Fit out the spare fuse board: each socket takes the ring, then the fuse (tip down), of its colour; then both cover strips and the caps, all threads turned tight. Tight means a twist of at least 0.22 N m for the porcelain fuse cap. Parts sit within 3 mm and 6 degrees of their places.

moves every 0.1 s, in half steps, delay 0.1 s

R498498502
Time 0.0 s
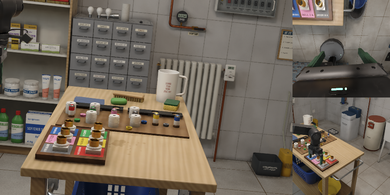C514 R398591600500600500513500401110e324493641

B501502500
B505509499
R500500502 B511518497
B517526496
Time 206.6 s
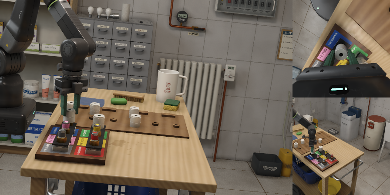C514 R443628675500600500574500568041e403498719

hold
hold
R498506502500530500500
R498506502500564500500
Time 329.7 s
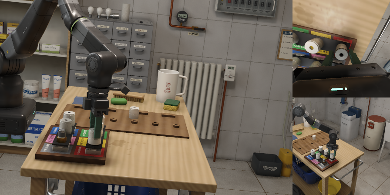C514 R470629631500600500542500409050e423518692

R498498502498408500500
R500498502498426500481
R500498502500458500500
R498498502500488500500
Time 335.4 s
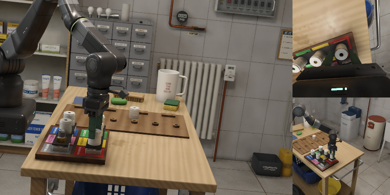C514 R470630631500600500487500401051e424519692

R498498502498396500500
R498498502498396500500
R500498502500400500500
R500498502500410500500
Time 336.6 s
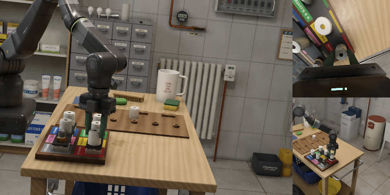C514 R470630631500600500592500460041e424519692

hold
R498500502500530500500
R498500502500562500500
R498500502500586500500
R496500502500598500500
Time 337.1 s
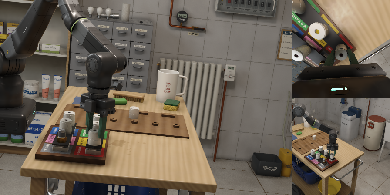C514 R470630631500600500576500435041e424519692

R496500504500602500500
R496500504500604500500
R496500504500604500500
R496500504500604500500
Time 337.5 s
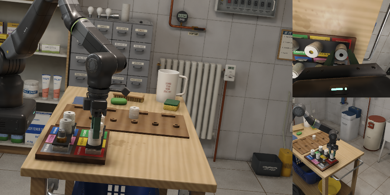C514 R470630631500600500511500401041e423519692

R496500504500604500500
R496500504500604500500
R496500504500604500500
R496500504500604500500
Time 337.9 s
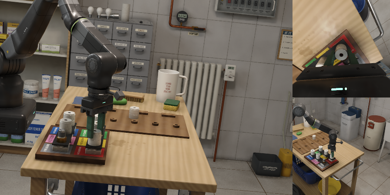C514 R470630631500600500439500421041e423519692

R496500504500604500500
R498500504500604500500
R498500504500604500500
R498500504500604500500
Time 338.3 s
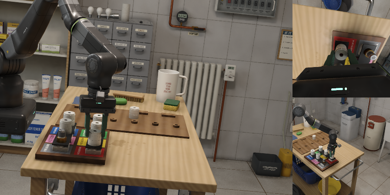C514 R470630631500600500401500485041e424519692

R498500504500604500500
R498500504500604500500
R498500504500604500500
R498500504500602498500
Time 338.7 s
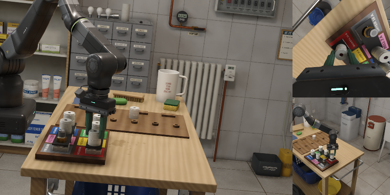C514 R470630631500600500419500558041e424519692

R498500504500592498500
R498498504500578500500
R498498504500558500500
R498498504500540500500
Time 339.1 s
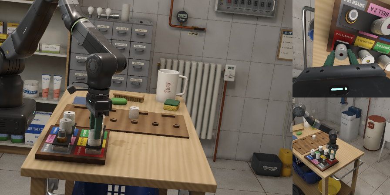C514 R470630631500600500468500595042e424519692

R496498504500526500500
R496498504500516500500
R496498504500512500500
R498498504500510500500
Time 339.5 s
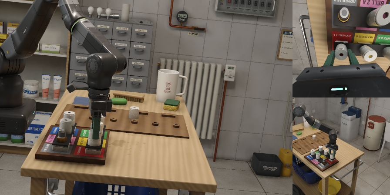C514 R470630631500600500484500599041e424519692

R498498504500508500500
hold
hold
R498498504500506500500
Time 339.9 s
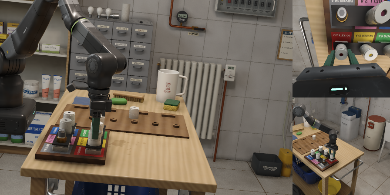C514 R470630631500600500488500599041e424519692

R498498504500512500500
R498498504500512500500
R498498504500510500500
R498498504500508500500
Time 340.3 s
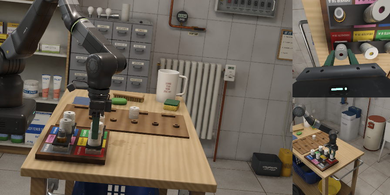C514 R470630631500600500494500600040e424519692

hold
hold
R498498504500532498500
R498498504500560498500
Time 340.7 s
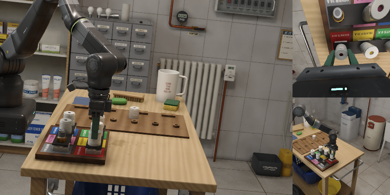C514 R470630631500600500499500600040e424519692

R496498504502558500500
R498498504500542500500
R500498502500526500500
R498498502500516500500
